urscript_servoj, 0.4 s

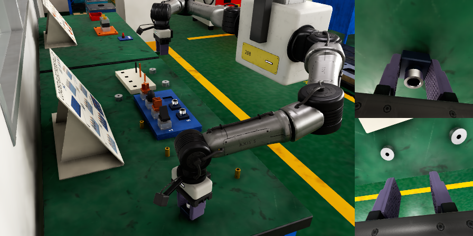R joints 93 89 -86 136 95 -95 55, 320 -391 150, 0 0 -100, -14 -99 0, 46. L joints 86 45 -96 62 92 -80 24, 642 413 33, 0 0 -100, 12 -99 0, 40. Torso joints 269. Base. Camera 951 906 630, -42 -76 -51, -88 48 0
servoj([1.6309, 1.5504, -1.5041, 2.3777, 1.6603, -1.6592, 0.9675]) # right
rq_move(131) # right
servoj([1.4925, 0.7836, -1.6795, 1.0785, 1.5975, -1.4008, 0.4159]) # left
rq_move(148) # left
set_torso([0.269])
set_base([0.000, 0.000, 0.0000])

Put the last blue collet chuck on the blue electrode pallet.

servoj([1.6317, 1.5517, -1.5035, 2.3774, 1.6610, -1.6606, 0.9659]) # right
servoj([1.5875, 0.8423, -1.7002, 1.3351, 1.6066, -1.4592, 0.5868]) # left
rq_move(174) # left
